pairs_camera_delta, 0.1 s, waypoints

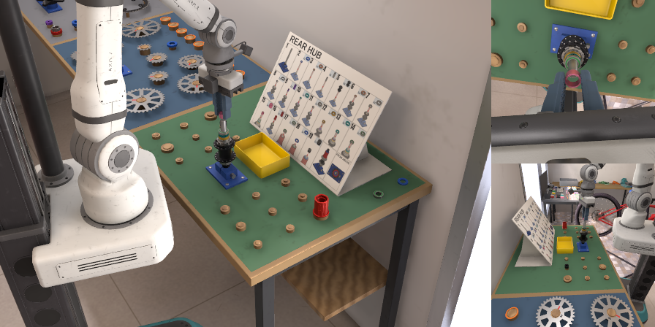R -58 -131 1508, 3 79 61, 73 40 -55, 19. Camera 1023, -3 -79 -61

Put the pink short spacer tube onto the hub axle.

position x=+0 y=+6 z=+4 rotation rx=-0.2 ry=-0.1 rz=+0.0 grip=-4
